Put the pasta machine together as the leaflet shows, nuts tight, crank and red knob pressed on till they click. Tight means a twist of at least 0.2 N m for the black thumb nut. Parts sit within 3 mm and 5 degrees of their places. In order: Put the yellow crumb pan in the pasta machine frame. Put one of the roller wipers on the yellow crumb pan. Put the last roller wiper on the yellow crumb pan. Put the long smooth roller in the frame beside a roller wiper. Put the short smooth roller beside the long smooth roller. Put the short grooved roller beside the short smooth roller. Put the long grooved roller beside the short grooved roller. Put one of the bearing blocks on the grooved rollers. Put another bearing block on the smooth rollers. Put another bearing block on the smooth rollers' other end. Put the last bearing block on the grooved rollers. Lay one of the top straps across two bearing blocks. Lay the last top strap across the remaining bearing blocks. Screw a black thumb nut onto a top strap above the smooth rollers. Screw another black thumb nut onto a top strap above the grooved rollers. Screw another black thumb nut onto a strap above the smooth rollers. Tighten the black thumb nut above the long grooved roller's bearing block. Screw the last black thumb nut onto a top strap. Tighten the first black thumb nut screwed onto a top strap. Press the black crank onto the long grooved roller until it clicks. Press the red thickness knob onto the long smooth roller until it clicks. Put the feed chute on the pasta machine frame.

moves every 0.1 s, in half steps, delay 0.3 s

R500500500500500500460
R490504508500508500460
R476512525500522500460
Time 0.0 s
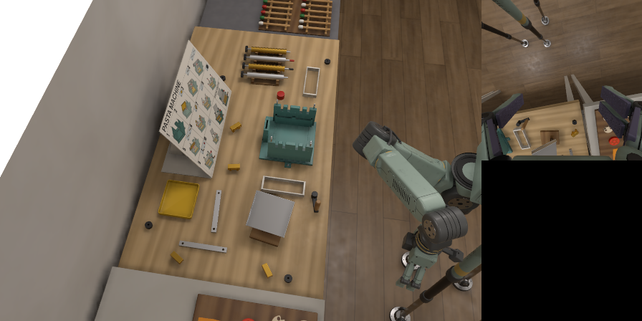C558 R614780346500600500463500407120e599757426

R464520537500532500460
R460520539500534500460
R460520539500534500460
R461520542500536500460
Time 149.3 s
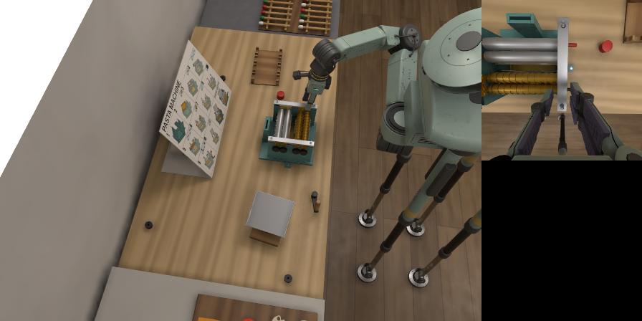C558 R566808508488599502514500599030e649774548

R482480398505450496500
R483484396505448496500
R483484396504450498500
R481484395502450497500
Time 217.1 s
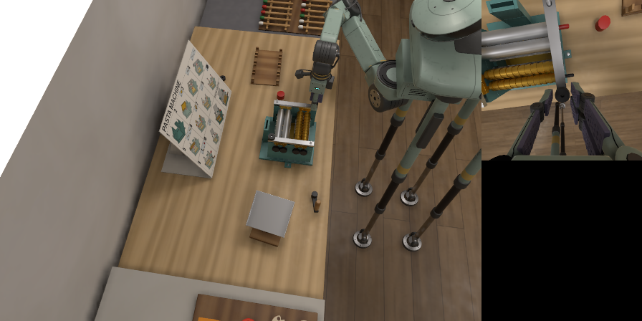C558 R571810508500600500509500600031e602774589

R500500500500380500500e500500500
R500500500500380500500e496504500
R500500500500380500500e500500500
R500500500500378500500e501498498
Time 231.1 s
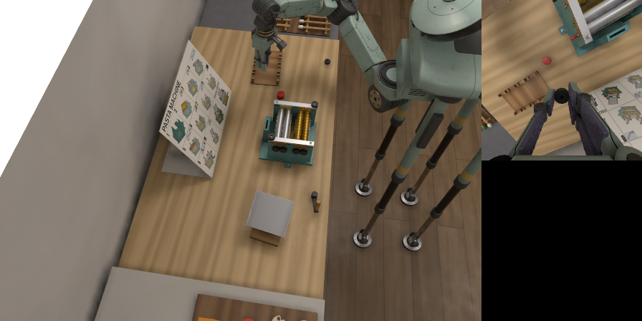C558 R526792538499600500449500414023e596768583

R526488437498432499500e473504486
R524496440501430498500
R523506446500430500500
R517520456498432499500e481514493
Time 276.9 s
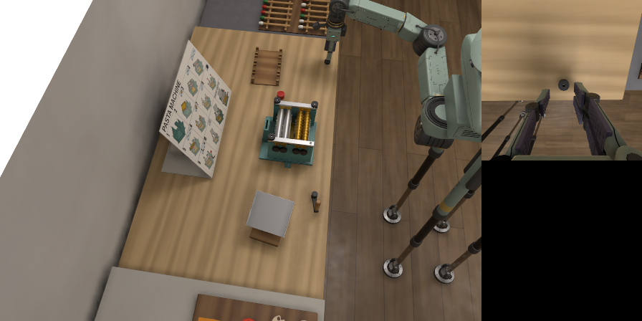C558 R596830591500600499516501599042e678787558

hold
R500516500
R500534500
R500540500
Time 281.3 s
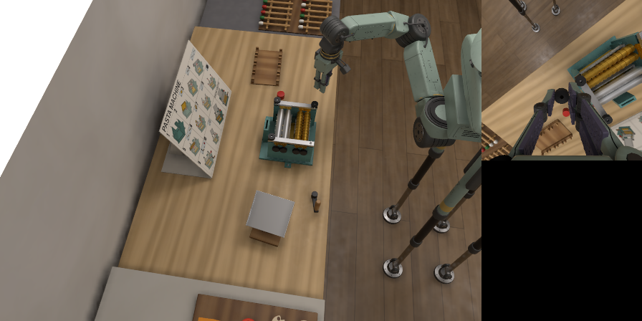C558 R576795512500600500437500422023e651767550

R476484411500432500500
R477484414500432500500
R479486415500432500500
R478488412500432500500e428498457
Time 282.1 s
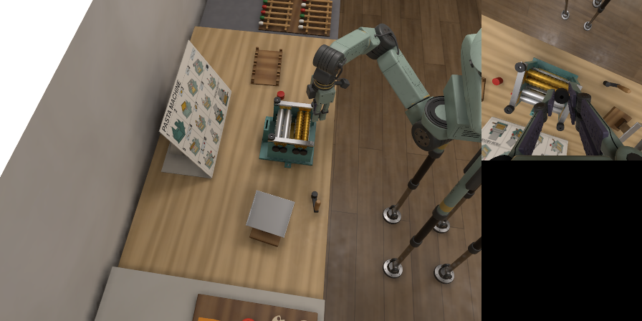C558 R567789475500600501534501406023e620767536

R495554485500472500500e503508507
R501532498500488500500e514494508
hold
R500500500
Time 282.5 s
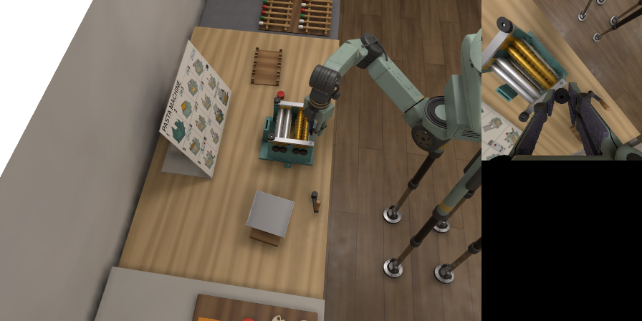C558 R564799466500600500565500424023e613772534

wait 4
R499502502
R499504502
R499508502
R499512502
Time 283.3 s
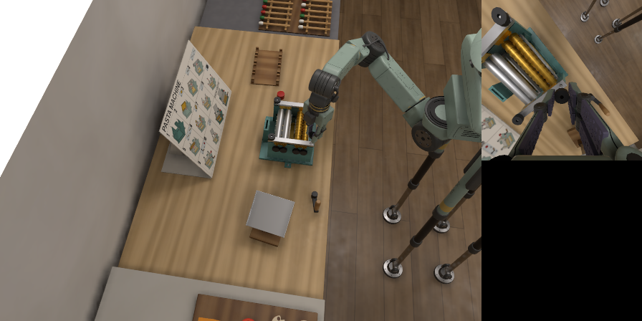C558 R564800466500600500566500425023e614772534

R500518500
R500522500
R500522500
R500518500
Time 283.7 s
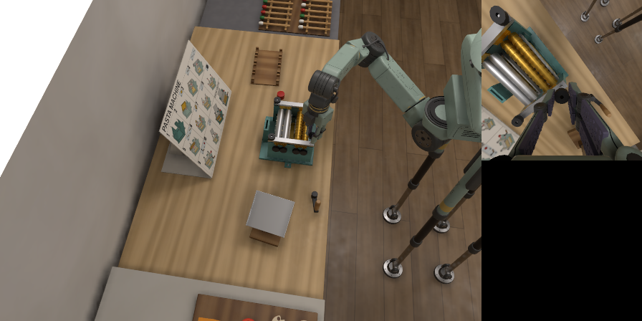C558 R564802467500600500566500425023e614773535

R500516500
R500512500
R500506500
R500502500
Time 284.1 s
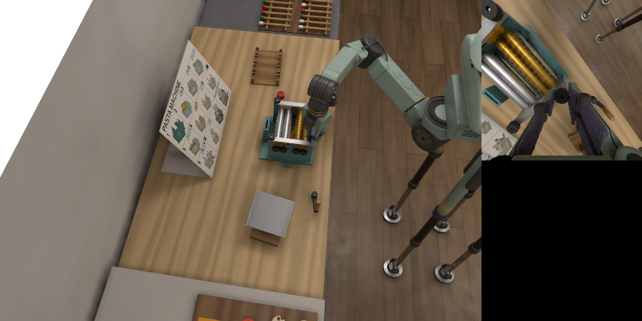C558 R564807466500600500566500425023e614776536

hold
hold
R500504500
R500506500
R500508500
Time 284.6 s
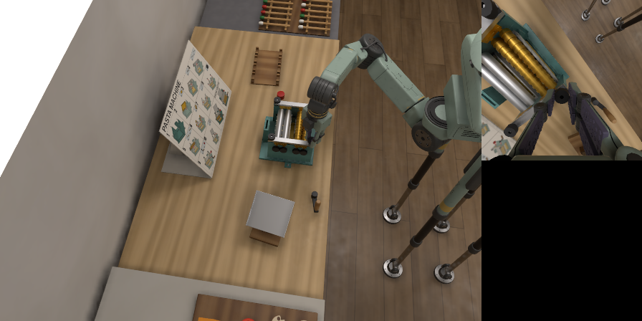C558 R564808466500600500566500425023e614776536

R500506500500508500500
R501504498500548500500
R501502498500594500500e522460499
R501502498500614500500
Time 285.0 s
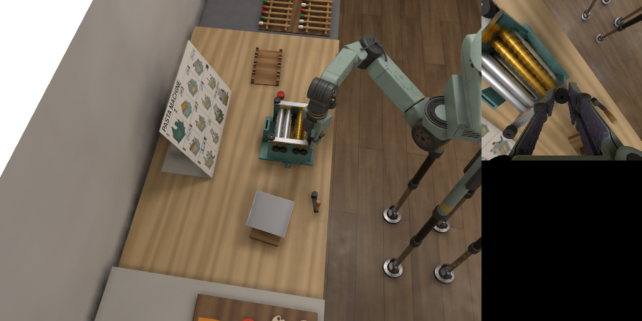C558 R564809467500600500566500424023e614776536

R501502498500622500500
R499502497500622500500e520468498
R499502497500620500500e508486498
R498502499500620500500e503496499
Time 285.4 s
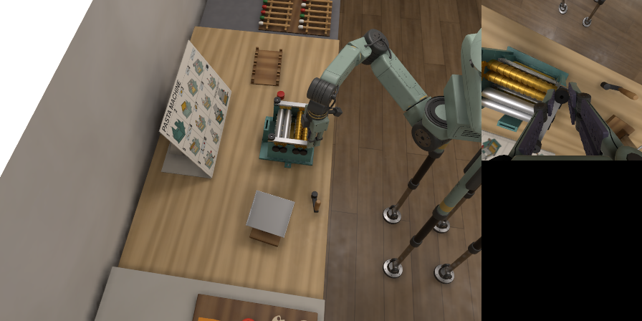C558 R564809466500600500504500400023e619767536

R500502500499620502500e498508503
R500502500499622502500e502500501
R500502500500618500500e503498502
R500502500500620500500e497506501
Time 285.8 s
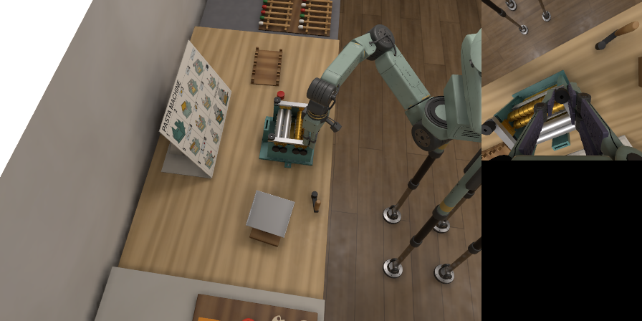C558 R564809466500600500424500435023e620766535

R500502500500620500500e497504501
R500502500500622500500e499502502
R500502500500620500500e501502503
R500502500500622500500e502498501
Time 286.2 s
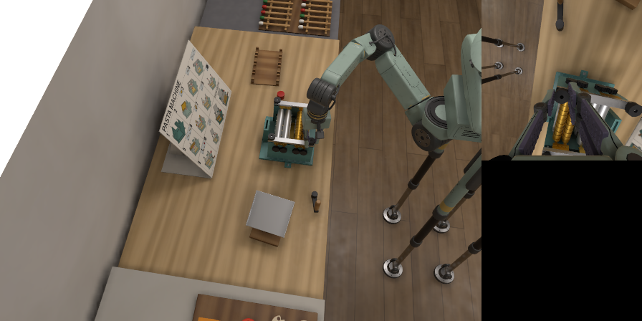C558 R564809466500600500402500518023e620766535

R502502501500622500500e502502501
R502502501500618500500e502502501
R502502501500618500500e503496499
R502502501500622500500e499502502
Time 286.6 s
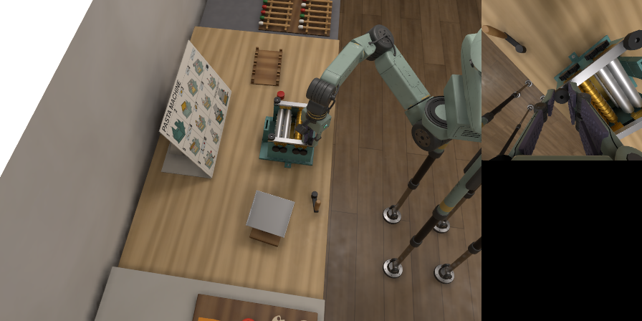C558 R564809466500600500454500589023e620765535

R503502499500620500500e496508502
R503502499500620500500e502500501
R503502499500620500500e500502500
R503502499500622500500e499504502
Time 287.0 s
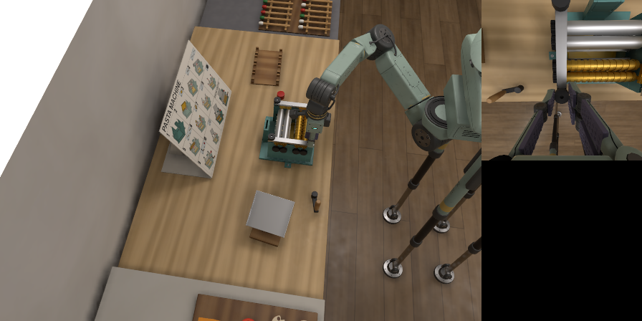C558 R564810467500600500539500592023e620766535

R503502499500618500500e502498501
R501502498500620500500
R501502498500612500510e522460490
R501502498500572500508
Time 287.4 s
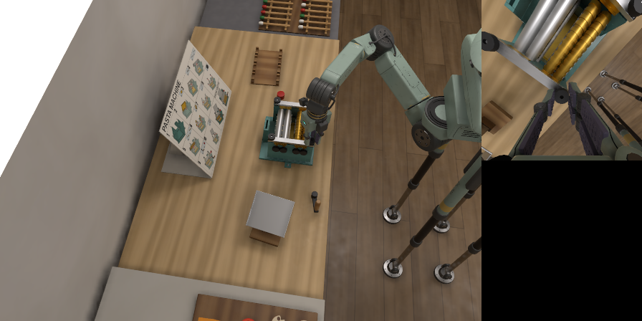C558 R564810467500600500596500527023e620765535

hold
R500500500500504500500
R500498500500492500500
R500498500500450500500
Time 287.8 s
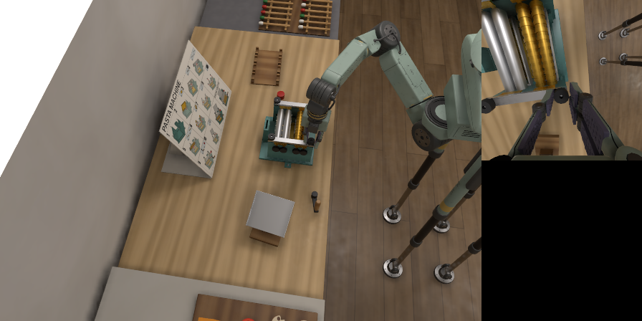C558 R564810466500600500593500464032e623760534

R498498499499406502500
R498498499500386500500e469554512
R498500499500380500500
R500502500500380500500
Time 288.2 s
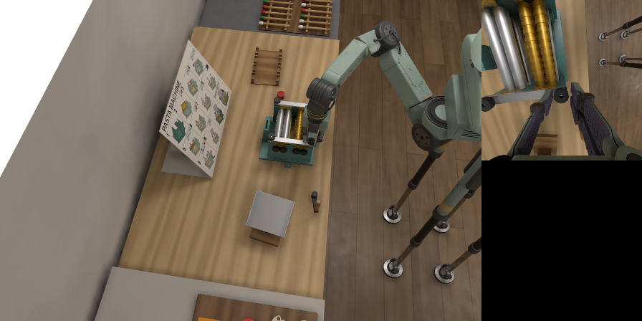C558 R564810466500600500599500487031e621764535

R500500500502380501500e487524502
R500500500502378501500e494510499
R501500498500378500500e498502499
R501500498500382500500e500500500
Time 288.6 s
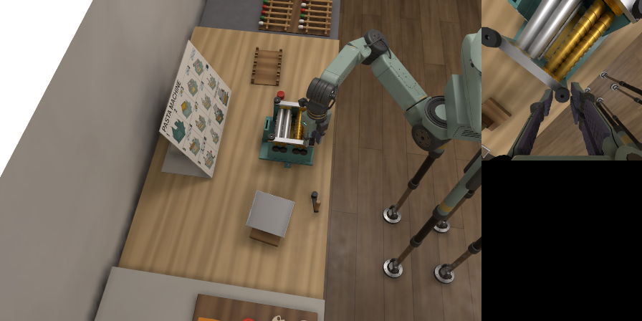C558 R564810466500600500573500569031e616773536

R502500501500382500500e500502500
R502500501500380500500e502498501
R500500500500380500500e497504501
R500500500500380500500e500500500
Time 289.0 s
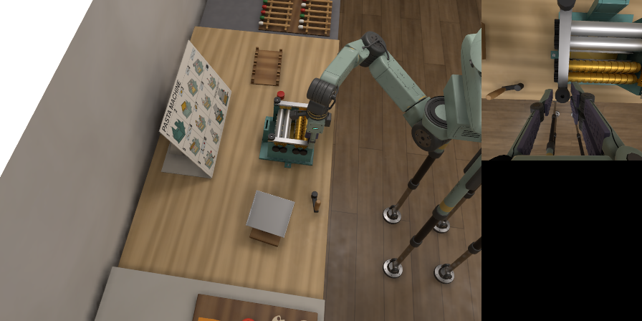C558 R564809466500600500492500600031e615774536

R500502500500380500500e500502500
R502500501502380501500e500500500
R502500501500382500500e502498501
R499500502500380500500e498502499
